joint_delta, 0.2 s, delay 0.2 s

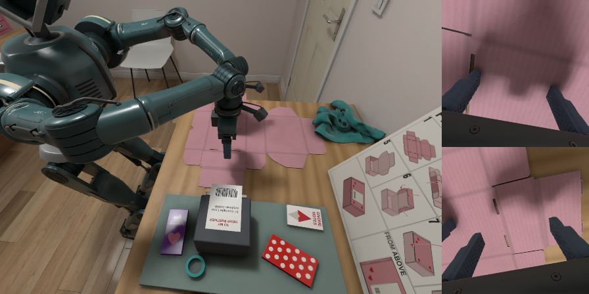R joints 106 25 -105 71 -72 85 -136, 562 -141 81, 1 4 -100, -1 -100 -4, 89. L joints 103 5 -115 58 -66 77 -133, 572 39 15, 1 0 -100, 0 -100 0, 91. Torso joints 307. Base. Camera 589 -575 539, -8 67 -74, 100 10 -2

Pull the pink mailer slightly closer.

R500499500498500501499500 L514530495583492482545501 B500500500
